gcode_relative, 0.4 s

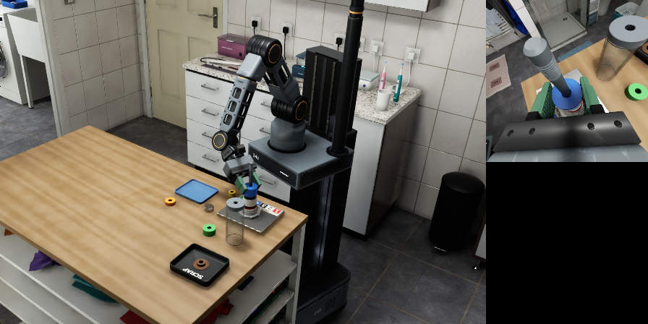R 437 228 122, 8 86 -50, 99 -10 -1, 43. Base. Camera 1338 1299 1001, -55 -68 -49, -79 62 3

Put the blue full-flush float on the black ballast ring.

G91 G1 X-0.1 Y0.3 Z-0.6 A0.0 B0.0 C0.0 S66.0
